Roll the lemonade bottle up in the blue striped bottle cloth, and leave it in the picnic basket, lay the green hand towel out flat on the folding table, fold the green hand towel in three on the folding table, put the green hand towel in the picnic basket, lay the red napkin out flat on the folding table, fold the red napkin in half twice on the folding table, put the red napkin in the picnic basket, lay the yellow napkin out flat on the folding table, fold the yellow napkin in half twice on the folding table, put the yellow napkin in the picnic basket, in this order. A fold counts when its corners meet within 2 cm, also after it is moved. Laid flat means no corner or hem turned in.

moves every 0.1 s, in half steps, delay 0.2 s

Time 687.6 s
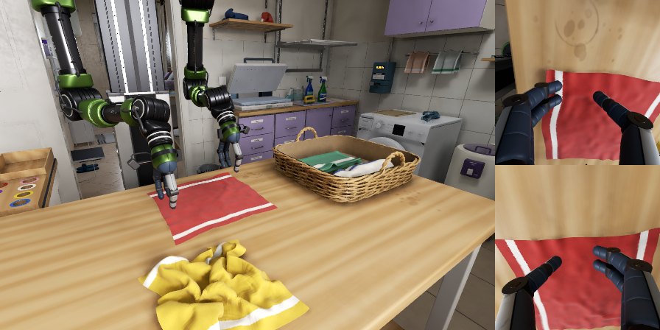C521 R450590406499600502444498583046t500468645i512531647m488531646e367535466 L490587458503600496558495418046t500532645i512469647m488469647e443530554

R498504502 L529508455504500501500
R498504502 L526510459505500503500
R498506502 L522512462
R498510500 L521516466502500502500
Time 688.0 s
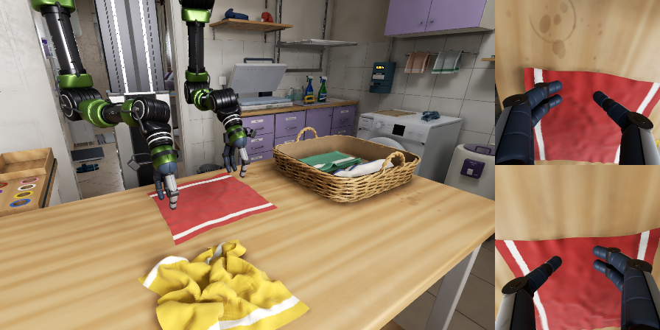C521 R450590406499600502444498583046t500468645i512531647m488531646e367535466 L495588450502600498558497418046t500532645i512469647m488469647e447533544

R498512500 L521520468502500502500
R498514500 L519522470502500502500
R498514502 L516524475504500501500
R498512502 L509518482502500502500
